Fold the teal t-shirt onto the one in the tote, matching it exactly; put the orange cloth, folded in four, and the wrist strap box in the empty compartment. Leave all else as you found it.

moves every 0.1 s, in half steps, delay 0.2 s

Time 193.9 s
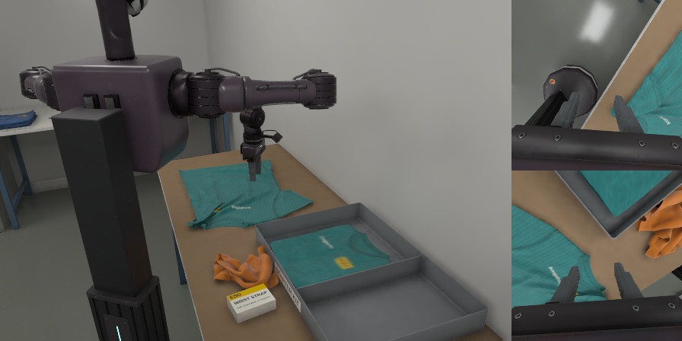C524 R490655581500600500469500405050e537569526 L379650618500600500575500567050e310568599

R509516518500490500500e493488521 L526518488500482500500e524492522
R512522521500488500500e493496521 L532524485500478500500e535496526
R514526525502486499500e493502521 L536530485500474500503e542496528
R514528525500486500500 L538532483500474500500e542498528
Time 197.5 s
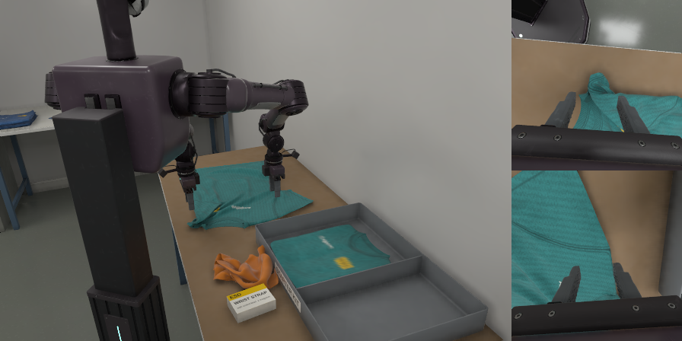C524 R508690616500600500530500405047e520579554 L426691599500600500470500595060e360591612

R499506498 L499506498
R499514498 L497514500
R499524498 L494524499
R499532498 L494532499
R499540498 L494540499
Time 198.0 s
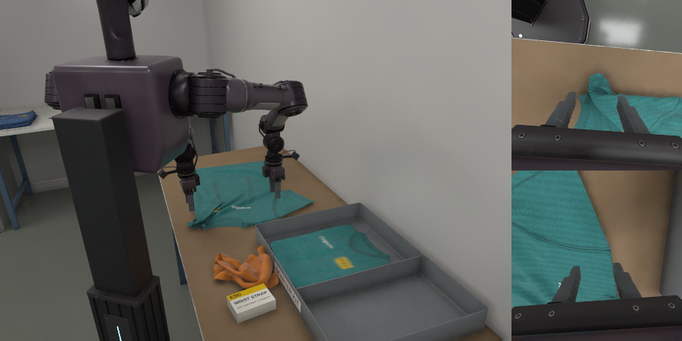C524 R508692616500600500530500405047e519581555 L426692599500600500470500595060e360592611

R500544500 L496546501
R500548500 L496548501e508516491
R500548500 L494548499500500497500e510516490
R500540500 L496542501
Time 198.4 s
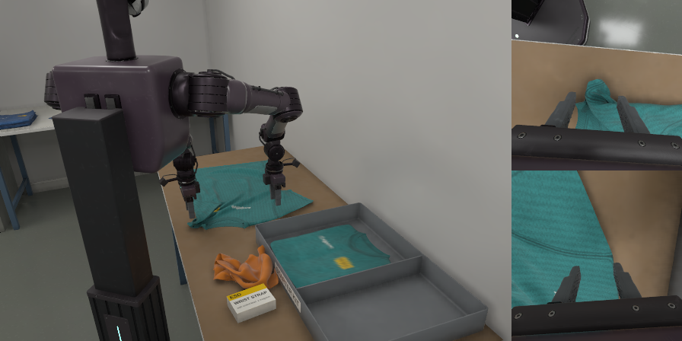C524 R508701616500600500530500405047e515586557 L425701600499600500470500595060e361596609

R497532500 L494534499
R497526500502498499500 L497524500
R499518498 L497518500
L497508500
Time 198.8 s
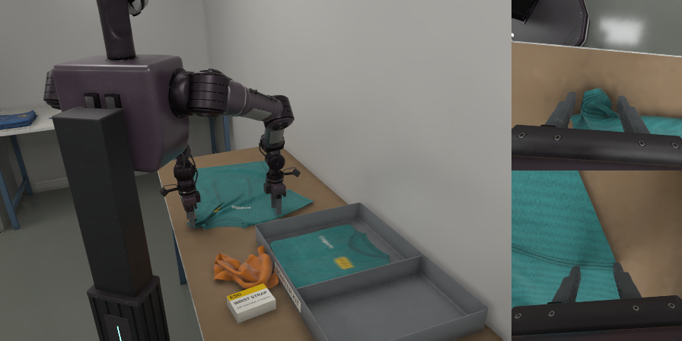C524 R509711617500600500530500405047e508593559 L425711600500600500470500595060e362599607

hold
hold
hold
hold
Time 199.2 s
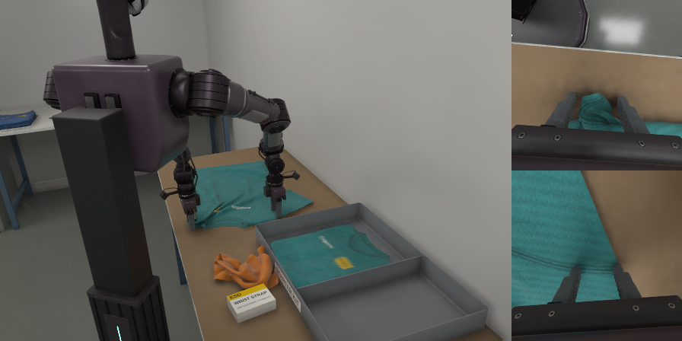C524 R509713617500600500531500405047e506594559 L424713600501600500470500595060e363601606

R500498497 L499500498
R500500497 L499502498
R498500497
hold
R496500495
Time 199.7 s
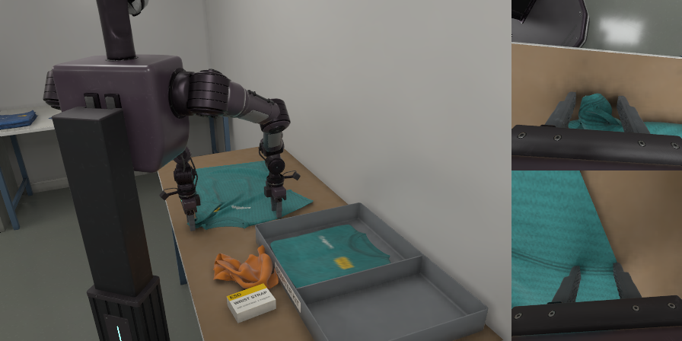C524 R509714617500600500531500405047e506595559 L424714600501600500470500595060e363601606

L499500498
R498500497 L499502498
R499500498500500500497
R498500497500500500496
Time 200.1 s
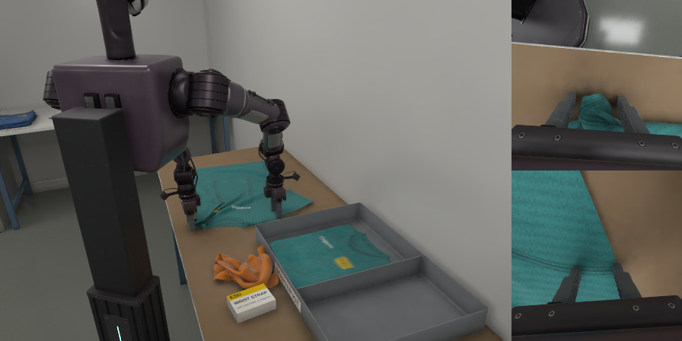C524 R509714617500600500531500405047e506595559 L425714600501600500470500595060e363601606

R498500497500500500509 L499500498
L499502498
R499500496500500500492 L498502497500500500490
R499502496
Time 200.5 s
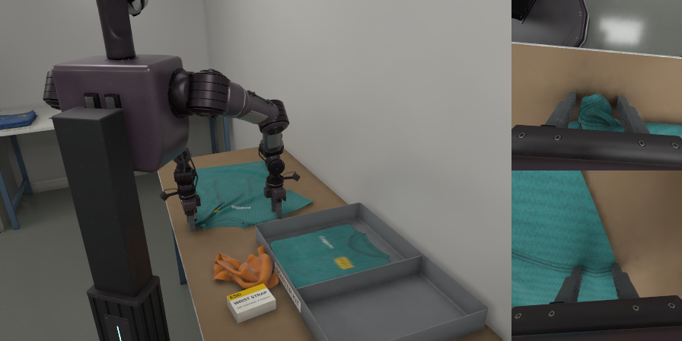C524 R509715617500600500531500405043e505595560 L425714600501600500470500595060e363601606

hold
R499502496499500498490
R498502494499500498503
hold
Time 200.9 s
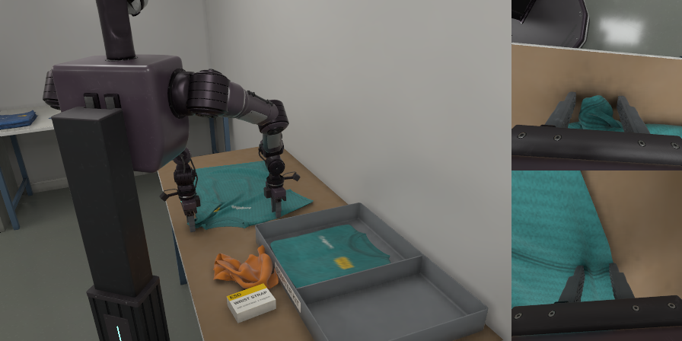C524 R509715617500600500531501405035e505596560 L424715600501600500470500595055e363601606

R498502494500500500493 L500500500500500500490
hold
L499500498
R499500496499500498490
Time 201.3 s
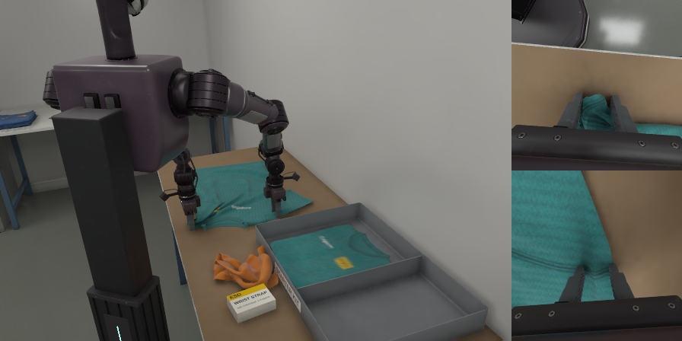C524 R509715617500600501531501405036e505596560 L424715600500600500470500595040e363601606

L497502500
R499502493 L499502498
R499502493500500500492 L499502498500500500490
hold
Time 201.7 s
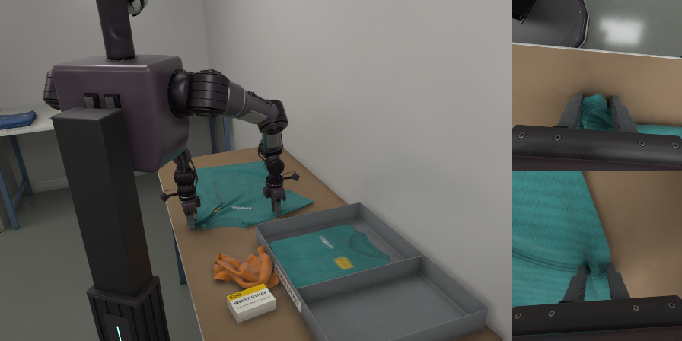C524 R509715617500600500531500405028e505596560 L424715600500600500470500595040e363602606

L499502498
hold
L499504496
L499504496500500500500
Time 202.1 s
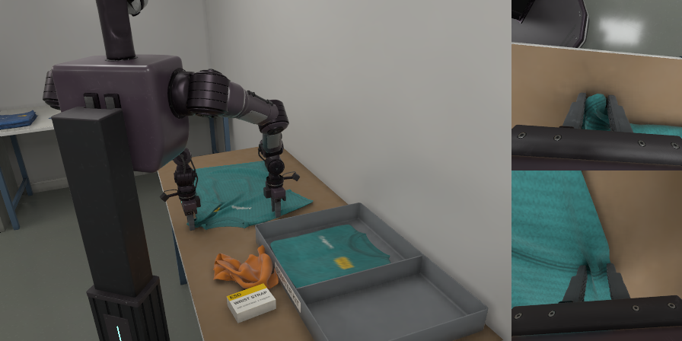C524 R509715617500600501531501405022e505596560 L424715600500600500470500595031e364602606

R499504493498500501492 L499504496500500500490
hold
R499502493499500498500
hold
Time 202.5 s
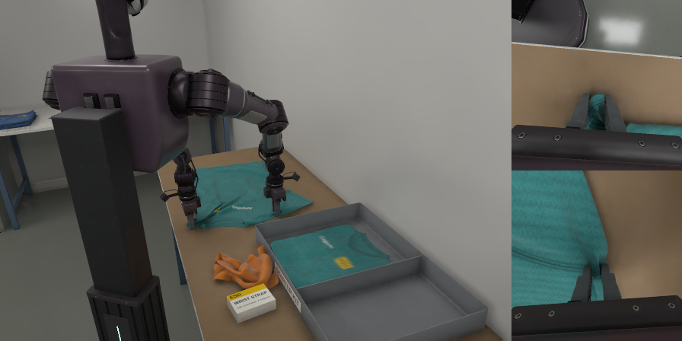C524 R509715617500600501531501405014e505596560 L425715600500600500470500595021e364602606

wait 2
R501502494500500500503
hold
L499502498
hold
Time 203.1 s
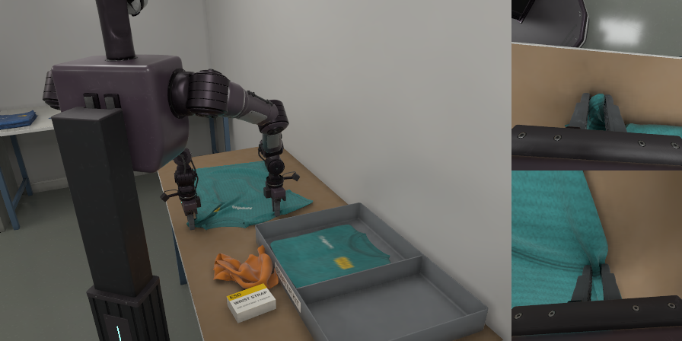C524 R509715617500600501531501405013e505596560 L425715600500600500470500595021e364602606

R499502496499500498497 L499504498
hold
hold
R499502496500500500509
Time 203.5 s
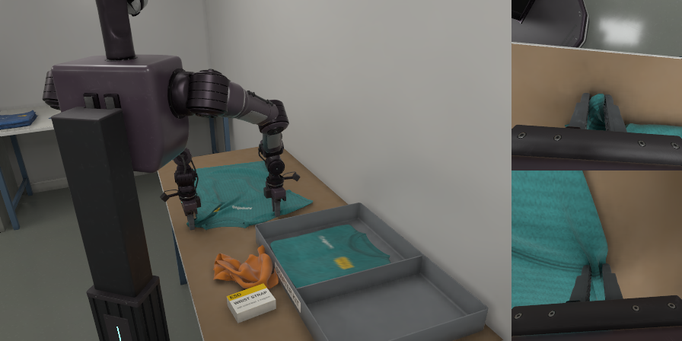C524 R509715617500600501531500405016e505596560 L425715600500600500470500595021e364602606

hold
hold
hold
hold
